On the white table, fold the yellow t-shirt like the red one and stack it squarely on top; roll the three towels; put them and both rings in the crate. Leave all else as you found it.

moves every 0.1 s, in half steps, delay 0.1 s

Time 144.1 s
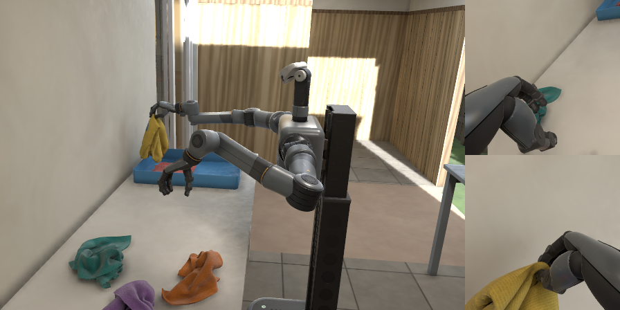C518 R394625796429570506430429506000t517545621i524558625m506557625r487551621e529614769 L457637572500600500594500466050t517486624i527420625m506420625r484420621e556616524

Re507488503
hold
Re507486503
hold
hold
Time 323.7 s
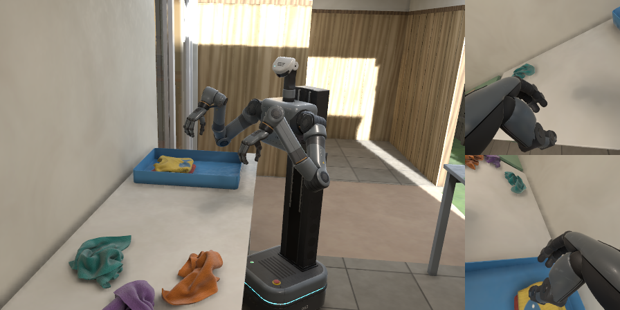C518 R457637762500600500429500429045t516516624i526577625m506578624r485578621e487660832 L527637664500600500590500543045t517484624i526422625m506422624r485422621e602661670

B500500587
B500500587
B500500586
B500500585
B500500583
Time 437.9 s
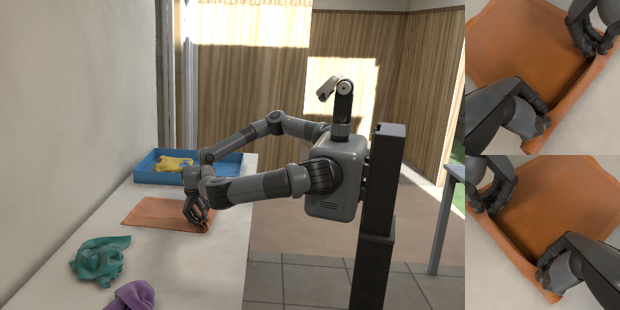C518 R483696674559580490420558486000t518544621i525560625m506558624r487553621e553601689 L475694634559580489571442460003t519460622i524442625m506439624r487447621e495627543

R490500502503500525500t499490503i500500499m500502501r499507500 L492500501505500524500t498507501i500498499m500501500r499493500e497492482
R494500502504500520500t499486502i500502499m500505500r499507500 L496500500504500520500t498510502i500495500m500499500r499492500e498494484
R496500500503500518500t499488501i500504499 L496502501502500516500t498509502i501495500m500498500
R496500500501500514500i500504500m500504500r500504500 L494500502503500514500t498509501i501495500m500496500r500495500
R496500500503500512500t500497500i500503500m500503500r500503500 L494498502503500514500t500503500
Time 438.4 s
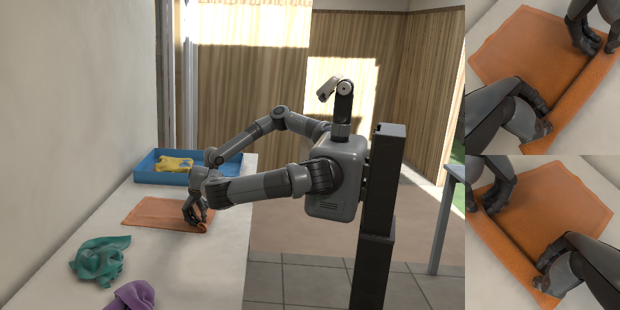C518 R480696675542590493410541488015t517531623i525562624m506562624r486562621e558597693 L472695634542590492581458458015t517469624i525438625m506438625r486438621e495625539

R494500502503500514500t500499500i500503501m500503500r500504500 L496500500503500514500t500501499i500497500m500497500r500497500
R494500502504500520500 L497502499504500520500
R496498501505502524500t500498500i500503500m500502500r500503500 L496500500505500524500t500501500i500498500m500498500r500498500
R497500499505502524500 L496500501505500524500
R496500500503500523500t500498500i500502500m500502500r500502500 L496502501504500522500t500503500i500498500m500498500r500498500
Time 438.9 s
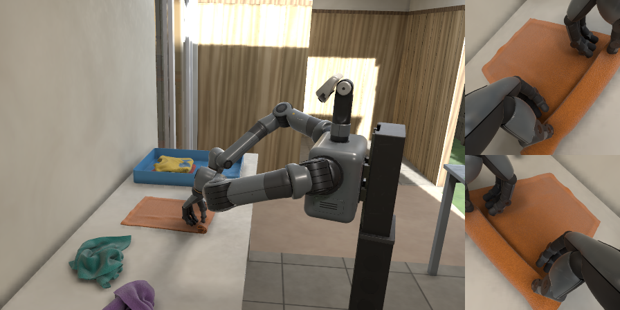C518 R478697675529595495405529489022t517528623i525566625m506566624r486566621e562593695 L471695634529596495586472457022t517473623i525434625m506434625r486434621e495626536

R494502502502500521500m500502500 L496502501504500520500m500498500r500498500
R496496501503500518500t500498500i500502500m500502500r500502500 L496502501501500514500
R498488501503500514500e521504515
R498480501503500512500t500498500m500502500e520500513 L500500500501500502500
R498478501502500510500i500501500m500501500 Lt501500500
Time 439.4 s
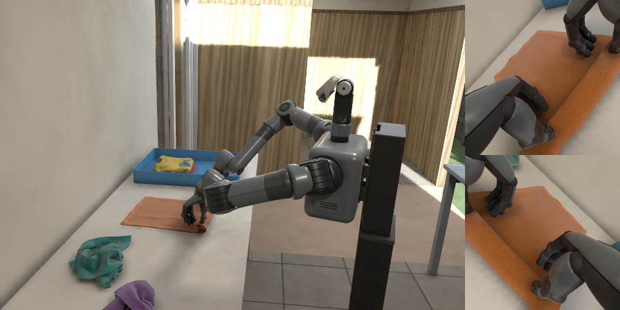C518 R476696675511599498401511490027t517525623i525569625m506569624r485569621e567593699 L469695635512599498589488456028t517476624i525432625m506432625r485431621e495627535

R500478500502500510500i500501500m500501500r500501500 Lt501499500
R500478500502500510500
R507482502502500510500t500497500i500503500m500503500r500503500 Lt500499500
R519490499502498510500
R530496495502500510500t500496500i500504500m500504500r500504500
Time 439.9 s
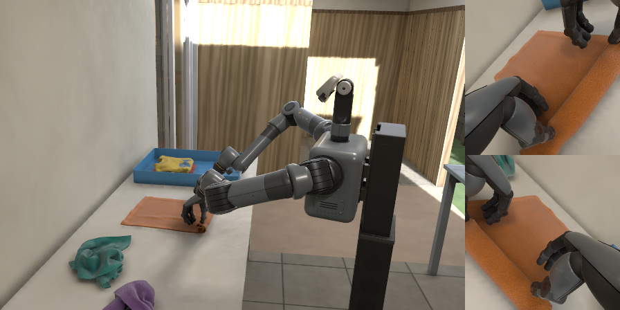C518 R476690675500600500401500490031t516523623i526571624m506571624r485571621e573594703 L469695635512599498589489456028t517476624i525432625m506431625r485431621e495627535

R533496496502500510500 Lt499499500
R533496496501500508500t500496500i500504500m500504500r500504500 Lt499498500
R533498496501500508500
R524498495500500506500
hold
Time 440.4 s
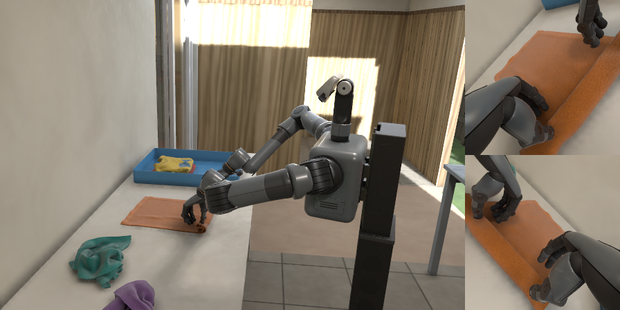C518 R484688674491600502401492490042t516518623i526576624m506576625r485576621e585599708 L469695635512599498589488456027t517475624i525432625m506431625r485431621e495627535

R502500499
R500502500
hold
hold
L500492500500500504500t500500499i500499500m500499500r500499500
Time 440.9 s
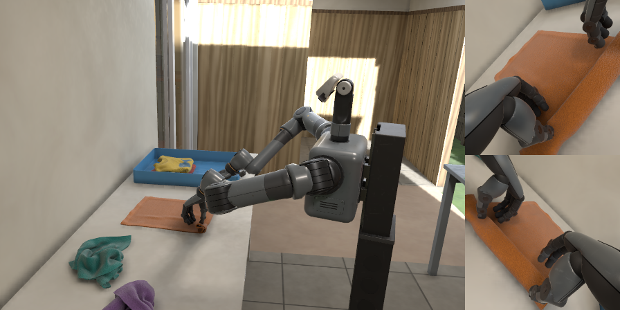C518 R485688674490600502401490490043t516517623i526577624m506577625r485577621e587600709 L469695635512599498589488456027t517475624i525432625m506431625r485431621e495627535

L500482500501500508500t500501499
L498478501502500510500i500499500m500499500
L497478499503500512500t500502500i500499500m500499500r500499500e497488497
L500478500502500510500i500499500m500499500
L502478499502500510500t500504501i500497500m500497500r500497500
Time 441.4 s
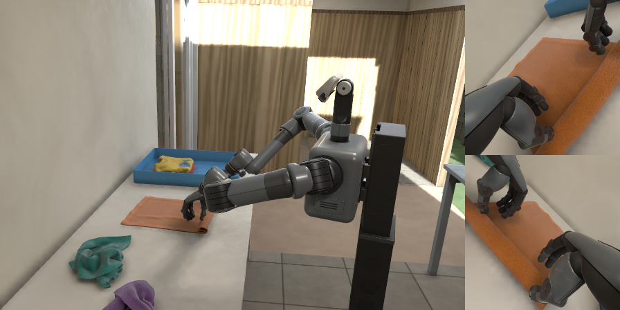C518 R485688674490600502401491490043t516517623i526577624m506577625r485577621e587600709 L468691635503600499590497456029t517476623i526430625m506430625r485430621e495625534

L514486497502500510500
L524494495502500510500i500497500m500497500r500497500
L532496494501500508500t500503500i500497500m500497500r500497500
L532496494501500508500t500502500i500498500m500498500r500498500
L533496496501500508500t500504500i500497500m500497500r500497500
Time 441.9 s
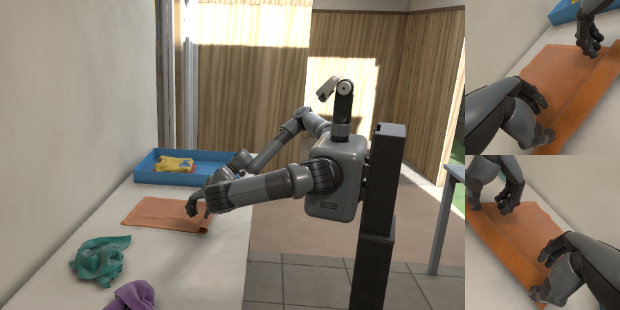C518 R485688674490600502401491490043t516517623i526577624m506577625r485577621e587600709 L473688634495600501590505456038t516480624i526426625m506426625r485426621e495625532

L530498495501500508500
L520498496i500498500
L508500499501500502500
L500500500
hold
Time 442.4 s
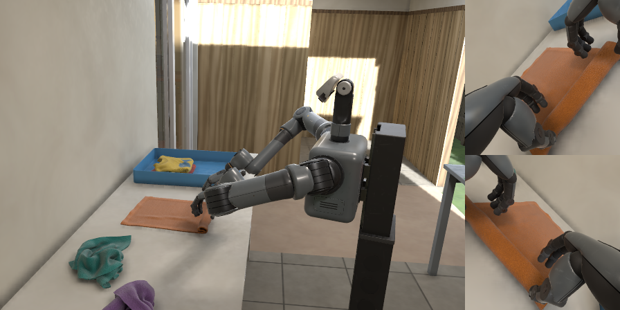C518 R485688674490600502401491490043t516517623i526577624m506577625r485577621e587600709 L478687633490599502589510456044t516483624i526423625m506423625r485423621e495627531

R500502500501500502500t500503500i500498500m500497500r500497500 L500502500501500502500t500497500i500503500m500503500r500502500
R506514500503500512500t501505500m500499500 L506512498501500513500t501494499m500502499e501506504
R514526499505500524500t501511499i500495500m500497500r500495500 L512526497503500523500t500497500i500502500m500502500r500503500e505520507
R519532499505500530500t500503500m500496500r500496500 L516532498505500528500t500498500i500501500m500501500r500504500e508530510
R518532502505500528500t500504500m500498500 L516532498505500528500t501491499i500506499m500503500r500504500e508528510
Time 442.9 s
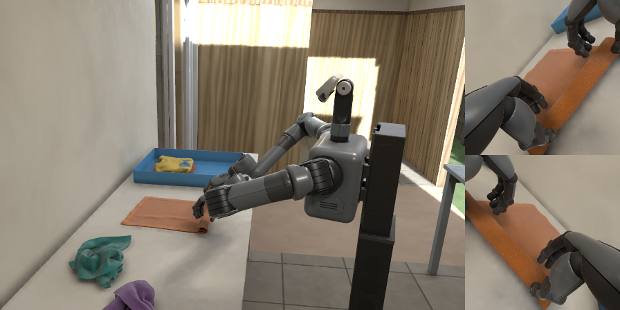C518 R487692673479598504403479489033t517524623i526573624m506574625r485573621e591607710 L479691633479598503588521457037t517479623i526426625m506426624r485426621e496629532

R509528501t501512498i499493499m500495499 L510526498t500499500i500502500m500502500
R502522499t500499500i500499500m500499500r500499500 L502520499t500497500i500502500r500505500
R497518499499500498500t500502500i500497500m500497500r501494500 L498518501500500496500t500491498i500505499m500504499r500505500
R497516499500500496500t499495501r500497500 L497516499t500499500i500503500m500504500r500502500
R500512500500500500500t500500501i500500501m500500501r500496500 L499510498500500500500t500496500i500503500m500502500r500502500
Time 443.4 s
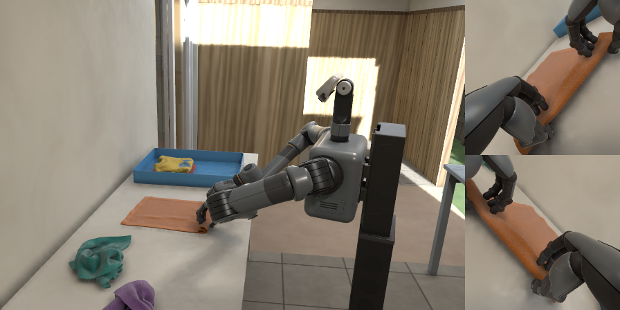C518 R488698673470595505405471489025t517528623i525568624m506570624r486568621e597618711 L480697633471595505586529457024t517471622i526431624m506430624r486433621e497634534

R499508503500500504500t500506499i500497500m500499500r500497500 L500506500500500504500t500503501i500500501
R497506503500500506500t500499500i500501500r500499500 L498506501500500506500t500499500i500502500m500501500r500503500
R497506503503500507500t500507499i500495499m500497500r500497500 L496506500501500508500t501486496i499510497m500506498r500503500
R497506503503500507500t501514496i499491498m500495499r500497500 L494506500501500508500t503474490i499516495m500510497
R496506501502500510500t500502501i500496501m500497501 L496506500502500510500t503472488i499518494m500510497r500502500
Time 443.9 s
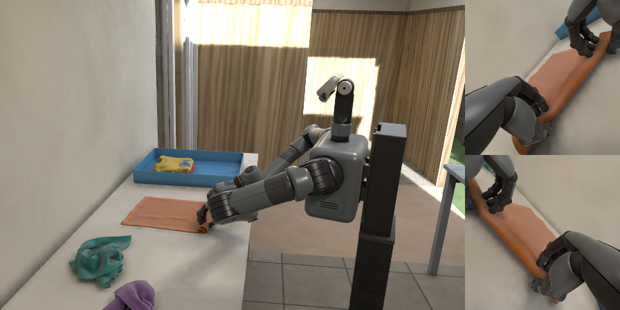C518 R487698673465594506407466488018t517532623i525565624m506567624r486564621e598622710 L480697633465594506584534457013t518464621i525436624m506434623r486436621e498635534

R499506503500500511500i500499501m500496501 L497504499501500513500m500508498r500502500
R499506503503502512500t500499501i500499500m500500501r500498500 L499504498501500513500t502482492i499514495m500508498r500503500
R497506503503502514500t502517494i499491497m500495498r500496500 L497506499501500514500t502481491i499515495m500509497
R497506503502500516500t502521492i499489496m500494497r500496500e519534493 L496506500502500516500i499516495r500503500e502506510
R499508503503500518500t503525488i499485494m500492497 L497506499503500518500t502480491i499517495m500510497r500503500
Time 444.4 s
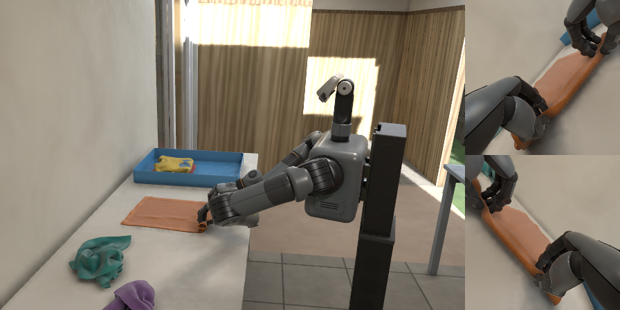C518 R486698673454588508411455488004t518541621i525559624m506562623r486560621e602629709 L479697633454588508579545458004t518457619i525438623m506436624r486439621e498637535

R499508503504500520500t503521490 L497504499504500520500i499517494
R499506503503500514500r500499500 L497504499501500514500t502479490i499517493m500511496r500502499
R501504502t503519491i499486495r500499500 Li499518493m500512496r500502499
Rt502517492i499486495m500496499r500498500 Lt502480491m500511496
Rt503520491i499484495m500495499 Lt502480490r500502500
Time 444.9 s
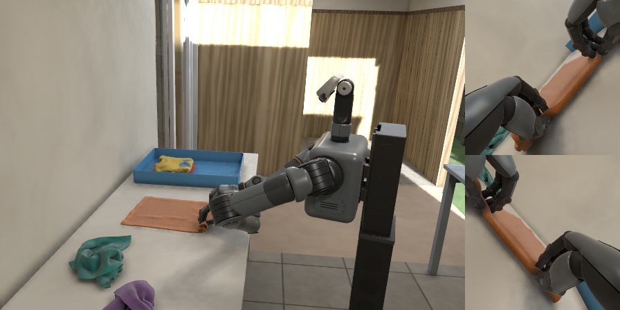C518 R486699673444582510417446487000t517543621i525560624m506559622r487557621e606637707 L479697633444582510573555459003t518457620i525438624m506437625r486442621e499639537

R499502503t503523488i499482493m500494498 Lt503478489i498519493m500512495
Rt504525488i498481493m500493498r500499500
Rt504525487i498481492r500498500
R499502503499500496500m500493497 L499502498499498496500t503477488i498520492r500502500
R504498500497500486500t504526487i498480492m500492497r500498500 L504500499497498486500m500513495
R510494498496500474500 L509496496496500474500e492482486
R514490497496500467500 L516490496496500467500
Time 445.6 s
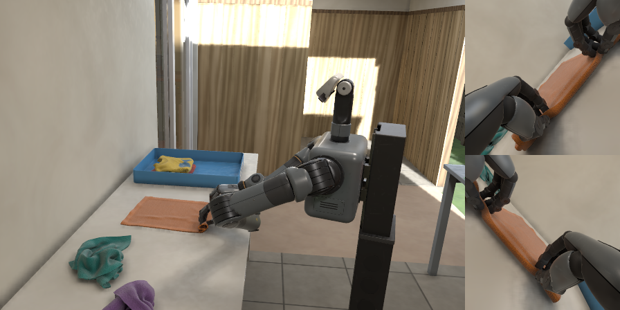C518 R487698673450586508414451487000t517544621i525560625m506557623r487554621e606634708 L480697633450586509577549459003t518457620i525439625m506437625r487444621e499638537

R518488497495500465500t504526486i498478491m500492496r500498500 L517490495493500466500
R518488497494500468500 L517488495494500468500
R516486498494502468500t504527486 L516484498494500468500t503476488
R516484498494502468500m500492497 L516484498495500470500
R514484499495500470500 L514484497495500470500e493476492
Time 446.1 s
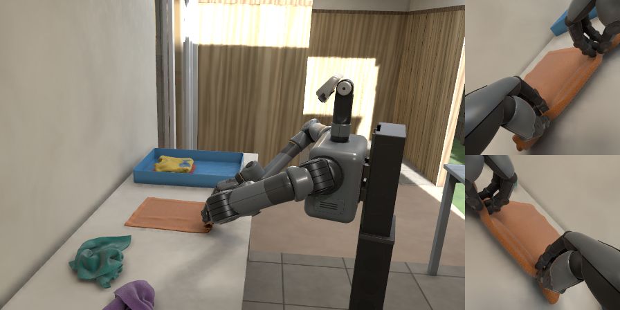C518 R492695672477597504403478489000t517544622i525559625m506557623r487552621e598615711 L485694632478597504587522457003t518458621i525440624m506438625r487444621e497634532

R504488499495500472500m500491496 L504486499495500472500
R494490500496500474500t505527485i498478491 L492488501496500474500
R487490501494500474500 L486490503495500476500t503475487
R486490501494502474500e447446480 L486490501495500476500
R487490501497502475500t505528485m500491496r500499500e445448476 L487492501497500475500
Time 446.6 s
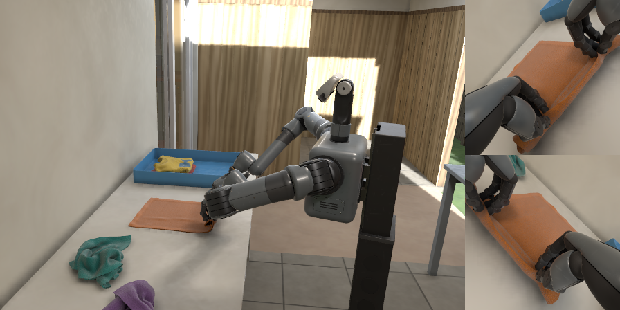C518 R493693673502600499401502489000t517544622i525559625m506557624r487552621e589600709 L485691632502600499590498456003t518458621i525440624m506438625r487445621e496629531

R489490500497500477500 L487492501497498477500
R493494498497500486500i498478490 L494494500497500486500r500501500
R497498499498500494500 L498496501m500512495
L501498502500500500500
Lt503474487
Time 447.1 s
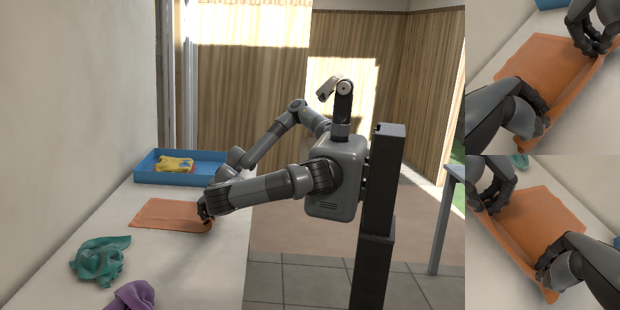C518 R491691673515599497402515489000t517544622i525558625m506556624r487551621e579591705 L484690632516599497589485456003t518458621i525440624m506438625r487445621e495626531

hold
Li498519492
hold
R501498497 L502500499
hold
hold
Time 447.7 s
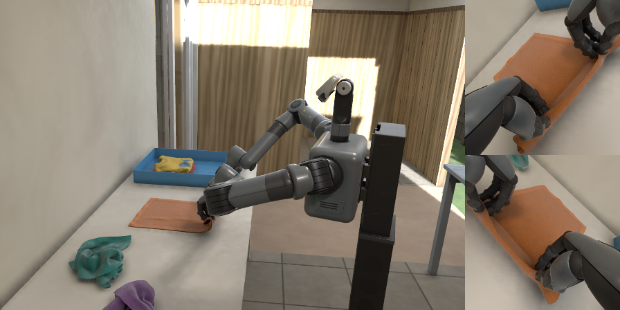C518 R491691673515599497402515489000t517544622i525558625m506556624r487551621e579591705 L484690632515599497589485456003t518458621i525440624m506438625r487445621e495626531

R500500500
hold
R494502502500500494500 L496500500498500494500
R486502503498500484500 L486502501496500484500
R477502503496500478500 L478502504497500477500
R475502503497500475500 L475502503497500475500
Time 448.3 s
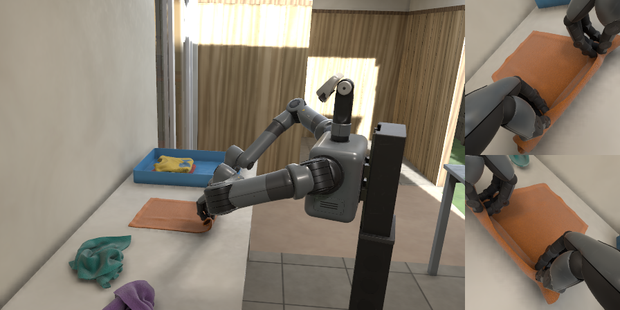C518 R490691673521598496403520489000t517544622i525558625m506556624r487551621e576590703 L483690632520598496588480457003t518458621i525440624m506438625r487445621e495626532

R477502503497500475500 L477502503495500476500
R479500502495500476500 L478502504495500476500
R480504504494500474500e450522472 L478502504496500474500
R478508504495500472500 L475508503495500472500
R475512503495500470500 L475512503495500472500
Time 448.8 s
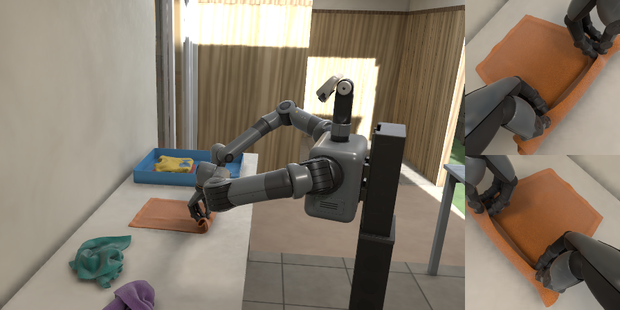C518 R485692674542590492410541488000t517544622i524558625m506556624r487551621e563593696 L478691633543590492581458458003t518459621i525441624m506439625r487445621e494625536

R476514505495500470500 L475514503495500472500
R478512504t504526487i498480492m500492497 L478510504t502476488i499517493m500511496
R480508504502500506500t502512494i499488495m500497498r500504500 L482506503500500504500t501487495i499511497m500507498r500498500
R486502503505500517500t501495500i500499499m500503500r499508500 L486502501503500518500t499503501i500501500m500501500r499494500
R493500503506500519500t500489502i500503500m500506501r499510500 L492500501504500520500t499508502i500498501m500499500r499493500e497492486
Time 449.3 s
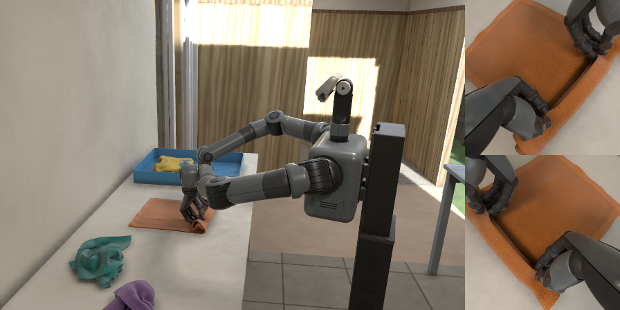C518 R479695675557582490418555487000t517543622i524558625m506556624r487552621e553602689 L472694634557582490572444459003t518459622i525441624m506439625r487445621e495626544

R493500503502500516500t500489502i500503500r499507500 L494502500504500516500t498511502i500495500m500497499r499493500e497490486
R492500501501500513500t500488502i501506500m500505501r499506500 L492502501503500512500t498510501i501494500
R493502503502500510500t500494500m500504500 L492502501502500510500t499509500m500497500r500497500
R494502500502500510500t500496500i500505500m500504500r500504500 L494502502502500510500t500504500i500497500m500497500r500497500
R494500500503500512500r500503500 L494502502503500512500i500498500m500497500r500497500
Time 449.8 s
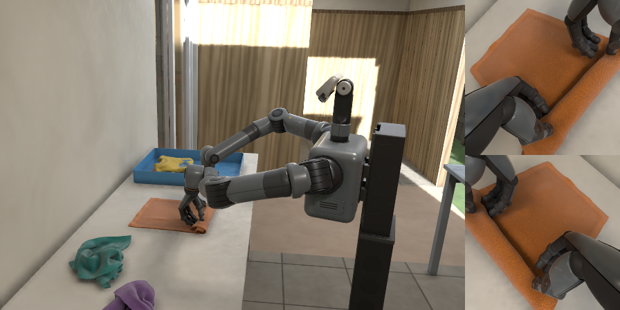C518 R477695675545589492411544488018t517529624i525563625m506563625r486563621e556600692 L469694635545589492579456458021t516472624i525435625m506436624r486436621e495625541

R492500501505500517500t500498500i500503500m500502500r500503500e509482505 L494500500502500516500
R493500503504500520500t500497500i500502500m500502500r500503500 L494500500504500520500i500498500m500498500r500498500
R493500503504500520500t500498500i500502500m500502500 L494500500504500520500
R493500503504500520500t500498500i500502500m500502500r500502500 L492502501504500520500t500501499i500498500m500498500r500498500
R492502501504500520500m500502500 L492502501504500520500
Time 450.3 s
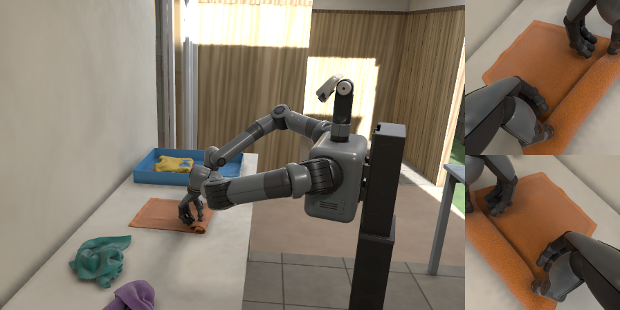C518 R474696676531595495405530489025t517526624i525567625m506567625r486568621e559596694 L467694635531595494585470457025t517474624i525432625m506432624r486433621e495625539

R494496500503500518500t500498500r500501500 L494496502503500518500t500503500r500498500
R498482501503500518500i500501500 L497484499503500518500i500499500
R500474500503500518500t500498500i500501500m500501500r500501500 L500474500503500518500i500499500m500499500
R502472499504500520500t500499500 L502472499503500518500
R502474499503500518500t500499500i500501500m500501500r500501500 L502472499505500517500i500499500m500499500r500499500
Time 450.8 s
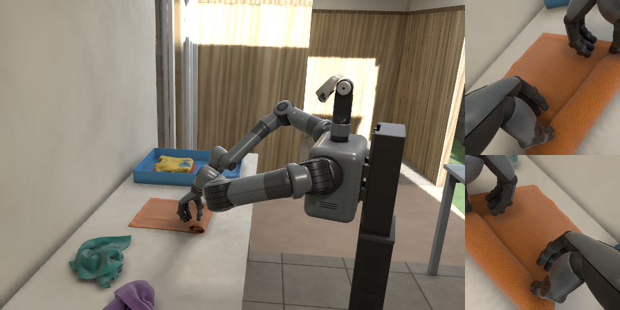C518 R472693676514599498402514489029t517524624i526569625m506569625r485570621e563592696 L465692635513599497589487456030t517477624i526431625m506431624r485430621e494625536

R503472501503500518500 L500472500503500518500
R511478500503500518500t500499500i500502500m500502500r500501500 L510478498503500518500t500501500i500499500m500499500r500498500
R526488496502500516500i500501500m500501500 L528488495504500516500i500499500m500499500
R539496495503500514500t500498500i500502500m500502500r500502500 L540496493503500514500t500502500i500498500m500498500e501502491
R543498494503500514500i500501500 L543498494501500513500t500501500
